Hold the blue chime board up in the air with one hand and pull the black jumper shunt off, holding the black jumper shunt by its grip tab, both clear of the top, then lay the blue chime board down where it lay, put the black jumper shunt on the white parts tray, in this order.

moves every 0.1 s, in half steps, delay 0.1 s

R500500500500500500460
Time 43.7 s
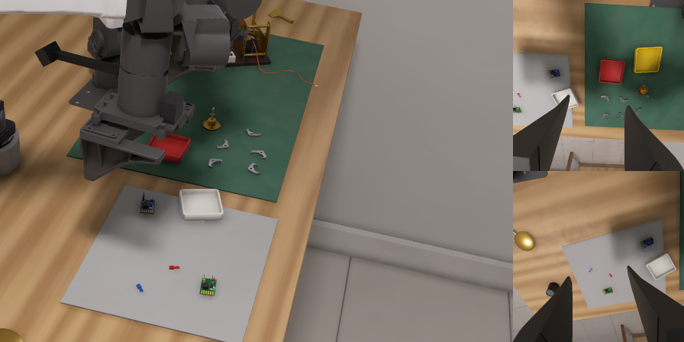C537 R474666470499600500533500594075 L491666525499600500534500594075

R502504503503492501460 L503502496496492505500
R503512510507480501474 L504504491489482509500
R509520516513464499500 L507508484480464518500
R513530523519448496500 L512510477473446529500
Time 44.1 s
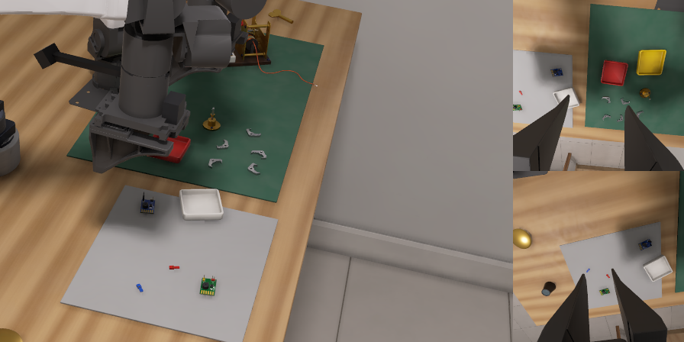C537 R475667471499600503527498596033 L492666524496600497528504596075

R517536530524430494500 L517512472466432537500
R522542536528416489500 L519514469461424545500
R527544540531406482500 L522514465459422550500
R531546543534404479500 L522514462459424555500
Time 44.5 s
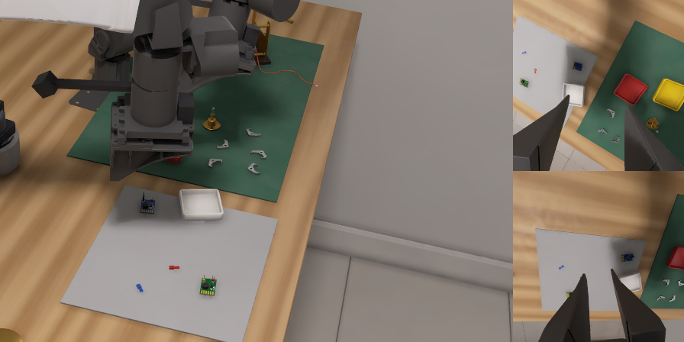C537 R478673476500599517485483598033 L495669519480594472485525596075

R530546545534402474500 L523512460458426560500
R528544546534402470500 L523512460460428564500
R524540544534404463500 L523512464462438563500
R522536540534406458500 L522514469466448558500
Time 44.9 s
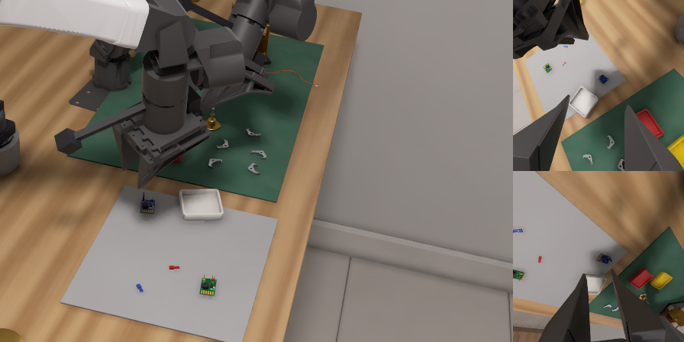C537 R483680484500593536432474568033 L499671512469574440437531571075

R521534534533412456500 L517512477472462545500
R520528528530420456500 L512510484480474534500
R516524521527430458500 L506506490488484523500
R511522515522440462500
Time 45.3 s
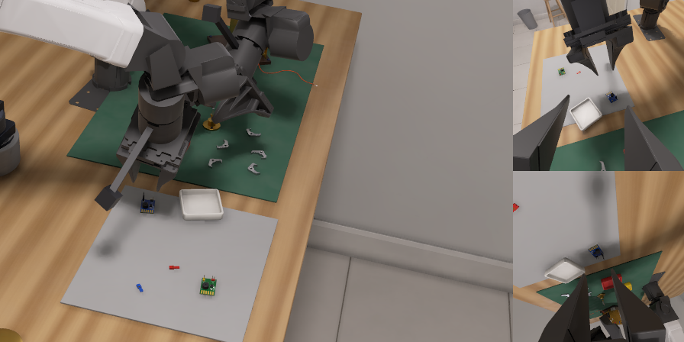C537 R487686489500585553403486521033 L501673508468555423417522551075

R506524510518458474500
R500530509509478488500
R497524506
R499516503
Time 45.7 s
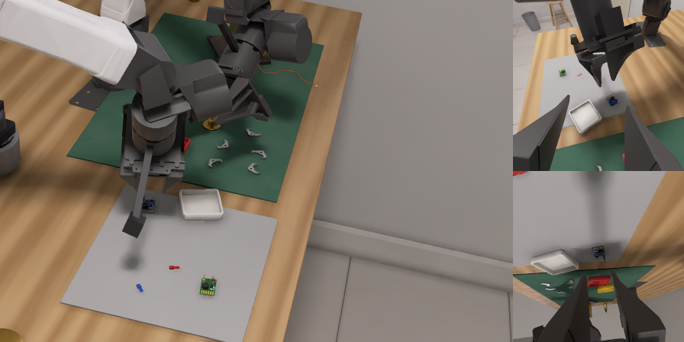C537 R488691491498580560400499499033 L502673507468553422415520549075

R500508500500498500500
hold
R498504501 L501502502499498503460
R497510506501500502500 L501502502499498503460
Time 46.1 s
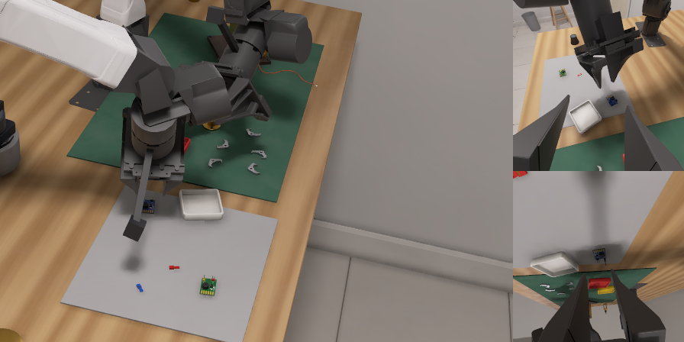C537 R488691491499580560400500498033 L502673507468553421415520549073

R492520514502502503500 L500502500501500502460
R488530520505504504500 L500500500501500502472
R488536523505506504500
R492538518
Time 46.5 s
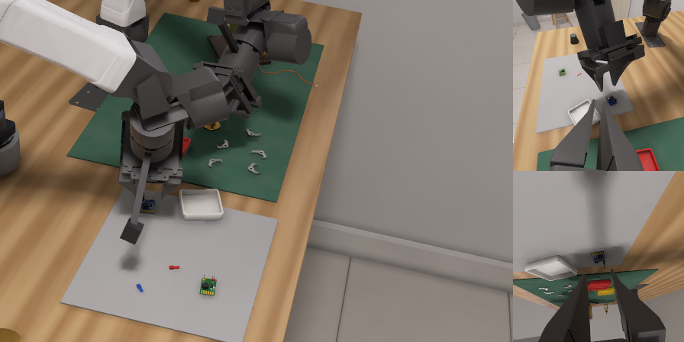C537 R487695493499579561400499500033 L501673508467553422415519548011

R495538512 L502500499
R497534506
R497530504
R497524502
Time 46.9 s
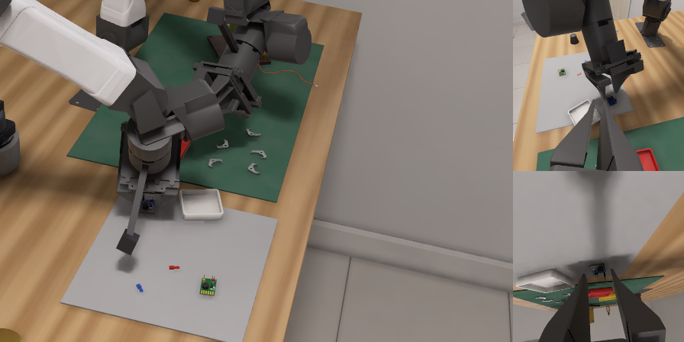C537 R487700495499578562400498501033 L501673507467553422415519548011

R497518502
R497512502
R497510502
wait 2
R498506501500500500497
R498502501
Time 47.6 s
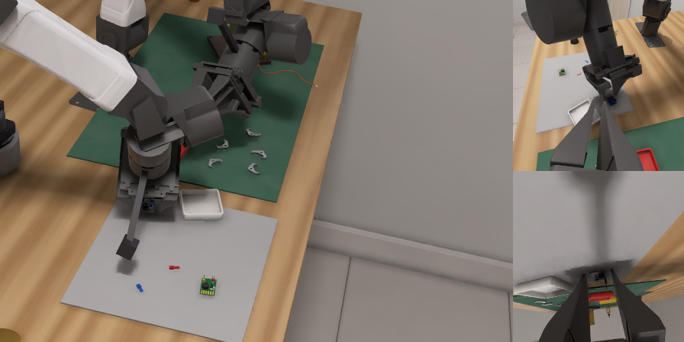C537 R487702495499578562400498501033 L501673507467553422415519548011

hold
R497502502500500500497
hold
R498502501501500502497
